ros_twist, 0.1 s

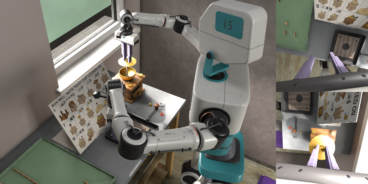R 538 -348 253, 0 1 -100, 94 -35 -1, 23. L 450 139 198, 0 0 -100, 5 -100 0, 61. Base. Camera 140 1009 1215, 18 -74 -65, -97 -24 0

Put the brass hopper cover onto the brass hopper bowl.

right_twist: {linear: {x: 0.010, y: 0.001, z: -0.004}, angular: {x: -0.03, y: 0.04, z: 0.09}}
right_gripper: {position: 0.000}
left_twist: {linear: {x: 0.000, y: 0.000, z: 0.000}, angular: {x: 0.00, y: 0.00, z: 0.00}}
left_gripper: {position: 0.061}
cmd_vel: {linear: {x: 0.000, y: 0.000}, angular: {z: 0.00}}
